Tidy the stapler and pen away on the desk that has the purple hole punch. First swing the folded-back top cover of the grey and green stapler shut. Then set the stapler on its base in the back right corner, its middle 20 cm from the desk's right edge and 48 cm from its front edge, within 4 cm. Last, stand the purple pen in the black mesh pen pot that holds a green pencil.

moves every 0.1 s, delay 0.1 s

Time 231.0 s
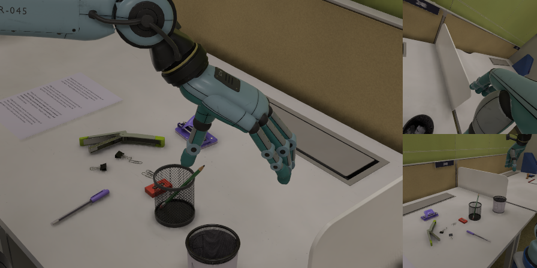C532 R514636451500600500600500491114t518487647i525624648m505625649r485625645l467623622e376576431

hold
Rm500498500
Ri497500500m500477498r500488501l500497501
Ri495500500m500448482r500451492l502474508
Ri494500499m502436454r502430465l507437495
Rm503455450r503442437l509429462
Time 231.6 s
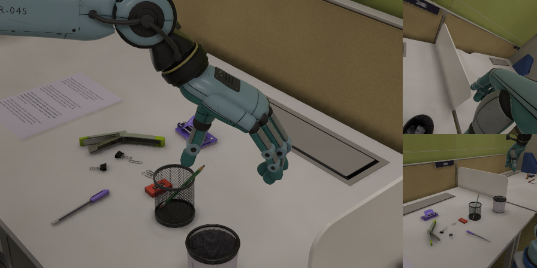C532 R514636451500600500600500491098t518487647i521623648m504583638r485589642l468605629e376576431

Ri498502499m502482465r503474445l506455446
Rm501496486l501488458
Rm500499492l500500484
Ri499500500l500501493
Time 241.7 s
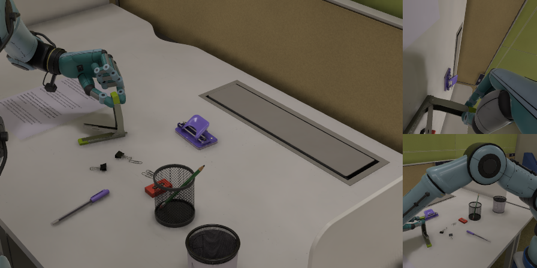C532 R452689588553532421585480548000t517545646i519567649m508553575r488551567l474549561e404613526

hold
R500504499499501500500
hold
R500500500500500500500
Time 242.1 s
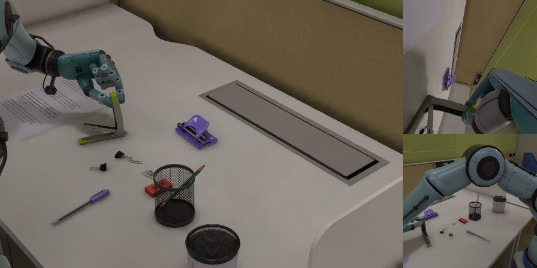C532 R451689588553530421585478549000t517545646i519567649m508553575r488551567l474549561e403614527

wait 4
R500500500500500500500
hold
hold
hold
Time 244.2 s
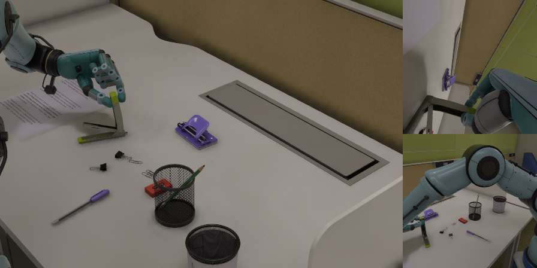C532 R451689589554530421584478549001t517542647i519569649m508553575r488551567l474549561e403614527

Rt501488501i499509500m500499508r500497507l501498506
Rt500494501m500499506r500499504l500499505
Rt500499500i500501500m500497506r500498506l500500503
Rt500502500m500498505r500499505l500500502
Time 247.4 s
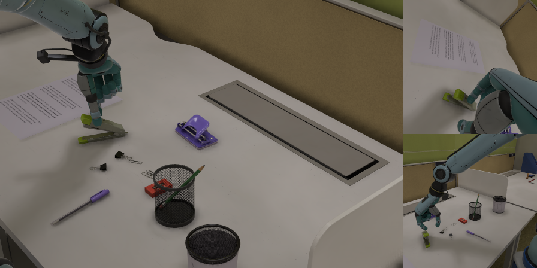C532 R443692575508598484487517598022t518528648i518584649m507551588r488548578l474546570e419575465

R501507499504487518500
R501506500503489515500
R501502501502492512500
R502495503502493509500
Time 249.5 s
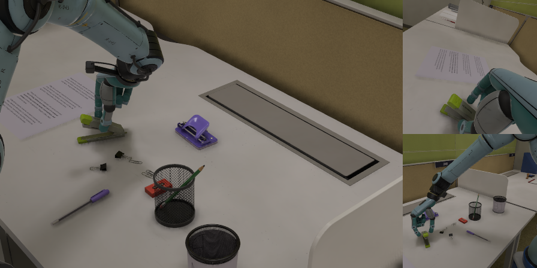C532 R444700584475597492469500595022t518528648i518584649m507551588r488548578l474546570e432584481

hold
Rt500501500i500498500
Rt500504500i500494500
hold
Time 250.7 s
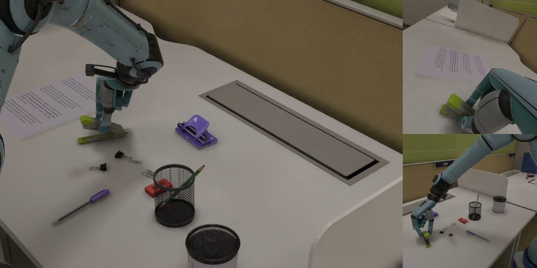C532 R444701584476597492469500595008t518536649i518572650m507551589r488548578l474546570e432584481

Rt502519493i503482492m500500496r500500496l501501497
Rt502521493i503482493m500500496
Rm500500496r500500497l501501497
Rm500500496r500500497l501501497
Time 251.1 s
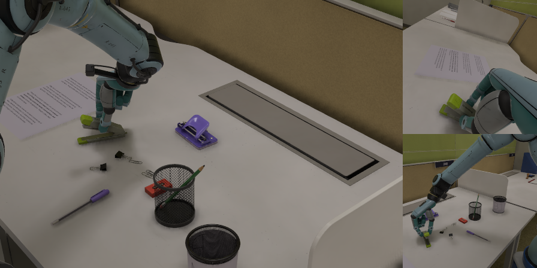C532 R444702584476597492469500595007t518537647i519571649m507552584r488548575l475547568e433584481

Rm500500496r500500497
Rm500500496r500501497l500500497
Rm500500496r500501497
Rm500500497r499501497l500500497
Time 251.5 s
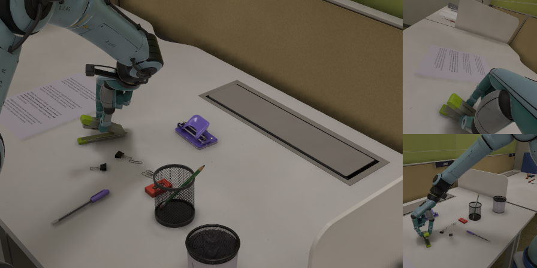C532 R444702584476597492469500595007t518537647i519571649m507552579r489548571l475548564e433584481

R500495500m500500497r499501497l500501498
R500488500
R505475497m500501498r500501498l500501499
R514460491500501500500
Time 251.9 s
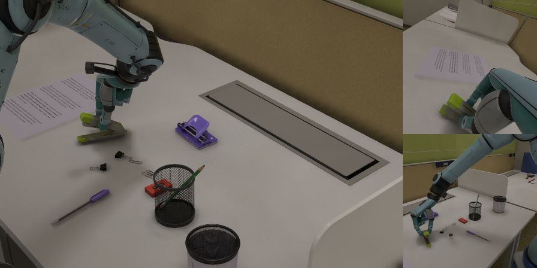C532 R444699584476597492469500595007t518537647i519571649m507552576r488549568l474549561e432584481

R527455482500504500500
R540462474500508500500i503481493r500502499
R549477467500512500500
R554488464500514500500
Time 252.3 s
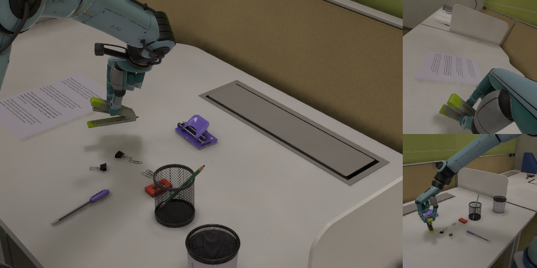C532 R453686578475597494474500597007t518537647i519571649m507553575r488551567l474549561e431580472

R556495462499514500500
R557498462499515500500
R558500462499515500500
R558500462499515500500
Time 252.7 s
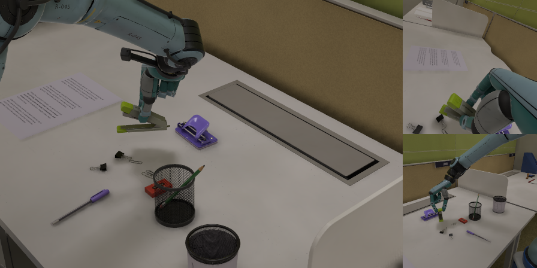C532 R472684565474596498492499600007t518537647i519571649m507553575r488552567l474549561e433578464

R558500462499515499500
R557500461499515499500
R557500461499515499500
R558501462499515499500
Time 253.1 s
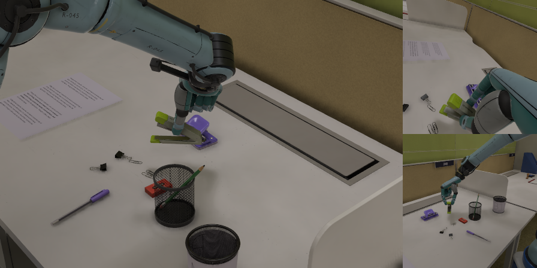C532 R492684552474596503510500600007t518537647i519571649m507553575r488552567l474549561e436577459

R558501462500515499500
R558501462500515499500
R558500462499515500500
R558501462499515500500
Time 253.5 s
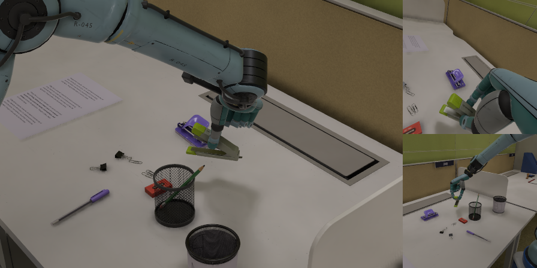C532 R512684539475596508527499596007t518537647i519571649m507553575r488552567l474549561e440578455

R558501462499515499500
R558501462499515499500
R557503462499514499500
R557507462499513499500e528505495
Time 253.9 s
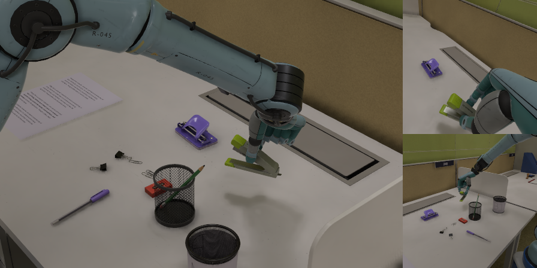C532 R532684526476596512544500590007t518537647i519571649m507553575r488552567l474549561e446579453

R554516464500509499500
R549530469
R537538476
R522538486499501500500
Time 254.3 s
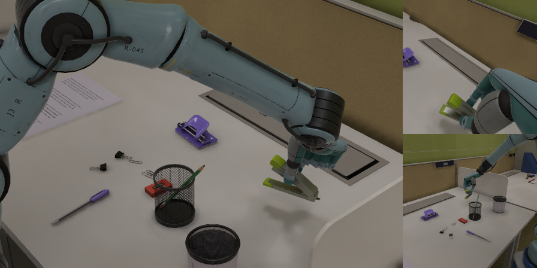C532 R549690514478596514552500585007t518537647i519571649m507553575r488552567l474549561e457582451

R510531494
R503523498
R501515499
hold
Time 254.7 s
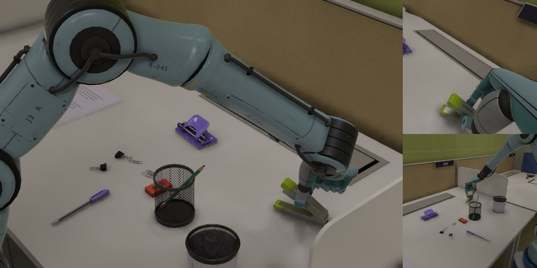C532 R553700512477596514553500585007t518537647i519571649m507553575r488552567l474549561e466587452

R500503500500500499500
hold
hold
hold
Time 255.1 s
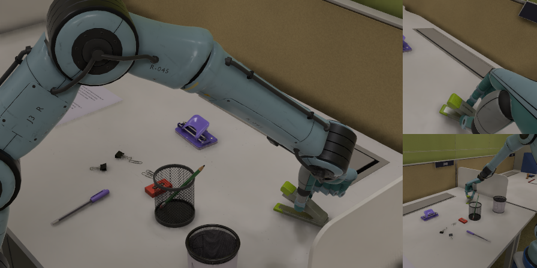C532 R553702512478597514553500585007t518537647i519571649m507553575r488552567l474549561e466587452

Rt502517495i502485495m500500499l500501500
Rt501504500i500502501m500500501
Rt500482504i498524504m500500502r500498503l500500501
Rt498461502i498539502m500499509r500498504l500499502
Rt500454498i499537499m500499511r500497510l502496506
Rt501468496i501523497m500499508l501498505
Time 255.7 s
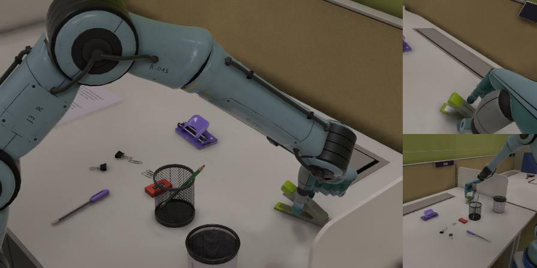C532 R553702512478597514553500585036t517520651i517595653m508553578r488550569l474549562e466587452

Ri501516496m500500505
Rt500495499i501512497r500500503l500500502
Rl500500502
Rl500500502
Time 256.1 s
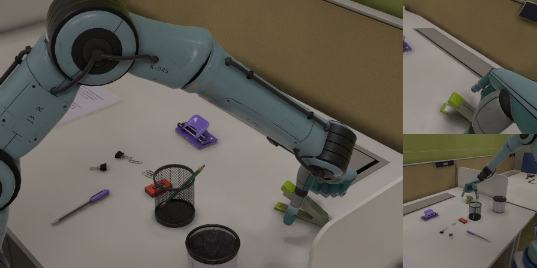C532 R553702512478597514553500585082t518488647i518622648m508552588r488548577l474547567e466587452

R500492500t500503501i500496501l500500503
R500479500t500506501i500492501
R498463500500498500500t500509501i500490501
R495448501501494499500t500511500i500490500
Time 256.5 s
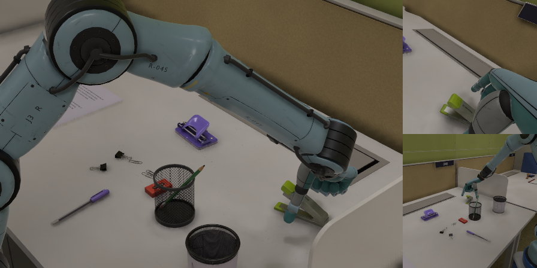C532 R553699512478597514553500585077t518490648i518619649m508552588r488548578l474547570e465587452

R488442502501489499500t500511500i500490500
R477442504501484498500t500510500i500490500
R464450506501481498500t500510499i500490496
R451461508501479498500t500509496i500490490
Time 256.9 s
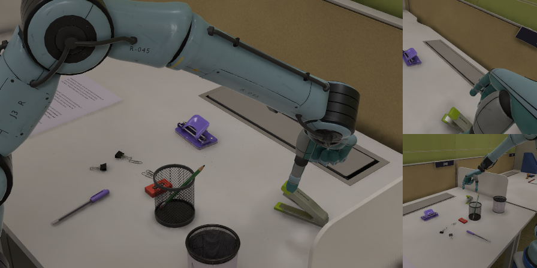C532 R550681512479597512544498590057t518504648i518605649m508552588r488548578l474547571e458582450

R442475510501478498500t500510489i500490485
R436487511502478499500t500510484i501491485
R433495511502478499500t501508484i502491490
R433499511502478499500t501508490i501491496
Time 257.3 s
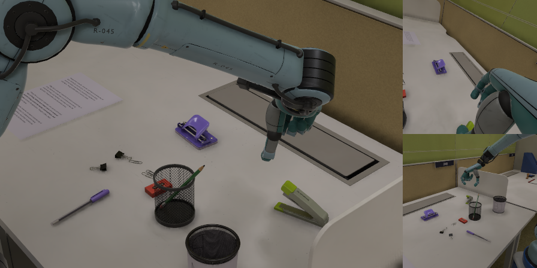C532 R532671515480598508520496598035t519518638i519590634m508552588r488548578l474547571e446577448

R433499511502478498500t501509496i501490499
R433500511502478498500t501510499i500495500
R432500511502478499500i500496500
R432501511501478499500t500503500
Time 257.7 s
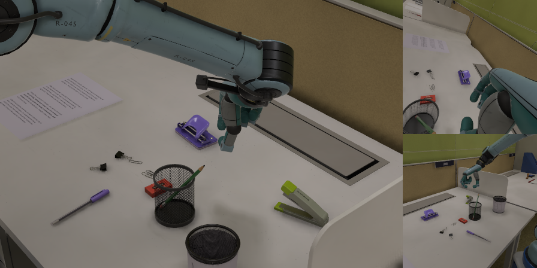C532 R509670519481598505494494600019t520529628i520579629m508552588r488548578l474547571e434575447

R432501511501478499500t500496499i501496499m500500499r500500499l501500499
R432500511502478498500t500497500i500499500m500500501r499500500l501500500
R432501511502479498500t501501500m500500501
R432502511502479499500t500502500i500498500m499500500
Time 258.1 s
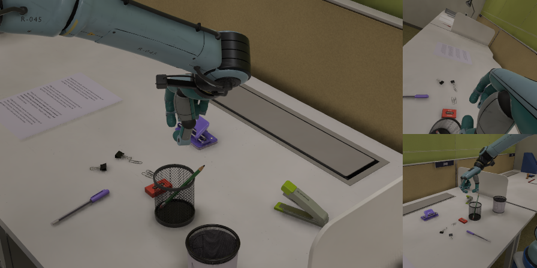C532 R486670523483599502469493595017t520530627i521577629m508552588r488548578l475547570e424573444

R434508511501478499500t500507498i501494497m500500496r500500497l500500498
R436517510502478499500t500502500i500501500m499500500r501500500l500499500
R443530509502478499500m500500501
R453543507502479499500r500500502
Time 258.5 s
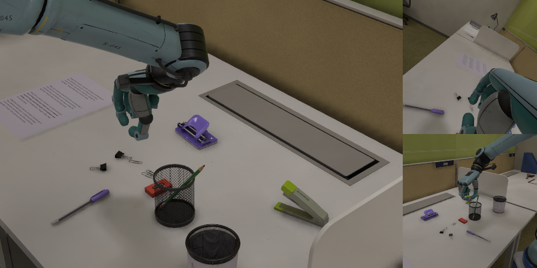C532 R464672527486599499446493584010t520535627i521574628m507552586r488548577l474547569e416573441

R466555505502481499500l500500501e518504522
R479562503502484499500
R489560501501489499500
R496551500
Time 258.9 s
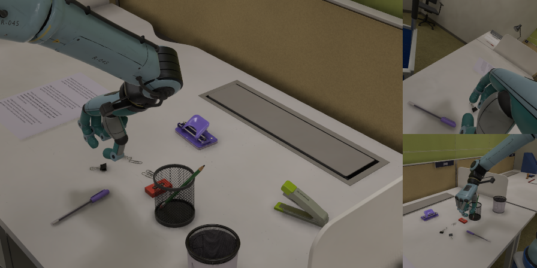C532 R451689529489599498428493569013t521534628i521578629m507552588r488548579l474546571e420574447

R499534500
R499518500
hold
hold
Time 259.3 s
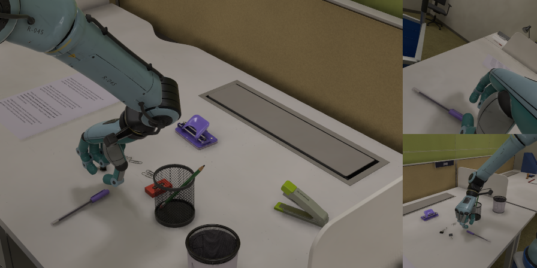C532 R450703529489599498425493565013t521534628i521578629m507552588r488548579l474546571e427577454

R500500500
hold
R500501500
R500507500
R500515499500501500500
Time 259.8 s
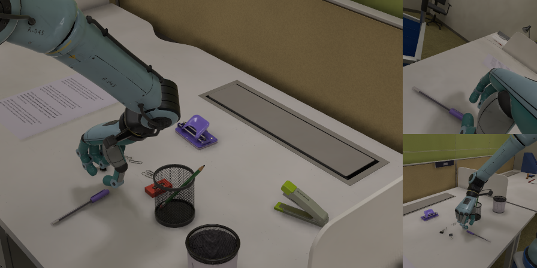C532 R450703529489599498425493565013t521534628i521578629m507552588r488548579l474546571e427577454

R501525499
R501529499
R500526499
R500517500
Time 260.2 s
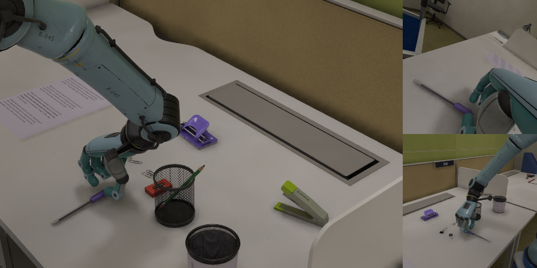C532 R450711529489599498425493566013t521534628i521578629m507552588r488548579l474546571e430579457

R500508500
hold
hold
Rt500501501i500498500
Rt500504501i501495500
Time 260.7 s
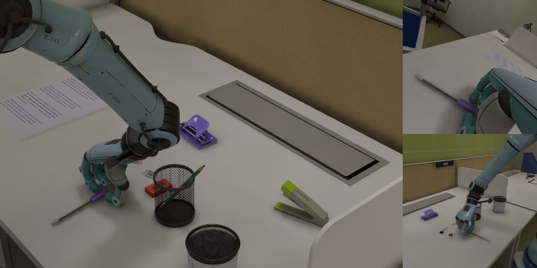C532 R451714529489599498425493566012t521534627i521578629m507552588r488548579l474546571e432580459

R500501500
Ri501495500
Ri500495500
Rt500501501i500495500
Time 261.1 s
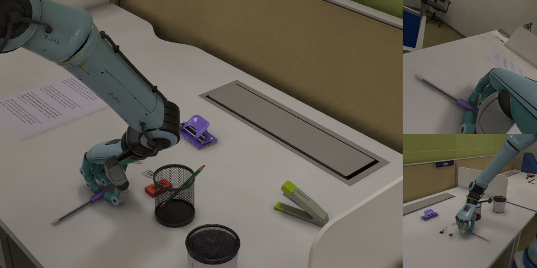C532 R451714529489599498425493566006t521538627i522572630m507552588r488548579l474546571e432580459

R499500500t499502501i500495500
Rt499503501i500495500
Rt499504500i500498500
Rt500501499i500498498r500500499l501500499
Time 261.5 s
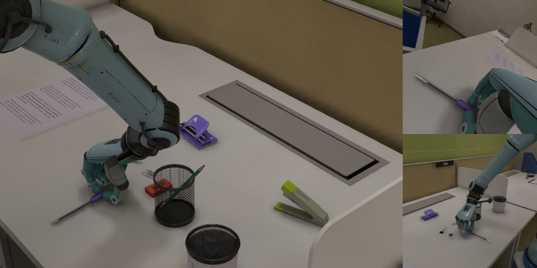C532 R451714529489599498425493566002t520540628i522567631m507552588r488548579l474546571e432580459

Rt501502498i501496497m500500497r500500497l501501497
R500501500t501502498m500500496r500500496
Rt501504499i501495498m500500496l501501497
R500501500m500500496r500500496l501501497
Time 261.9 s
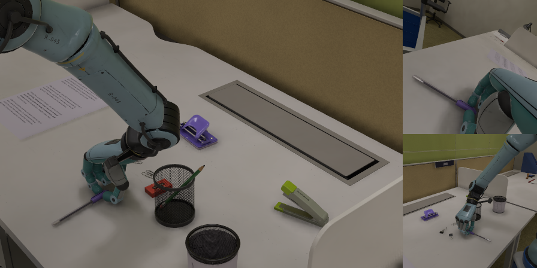C532 R450714529489599498425493566001t521540627i522567629m507552584r488548576l475547568e432580459

Rm500500496
Rm500500496r500500497l500500497
Rm500500496r500501497l500500497
hold
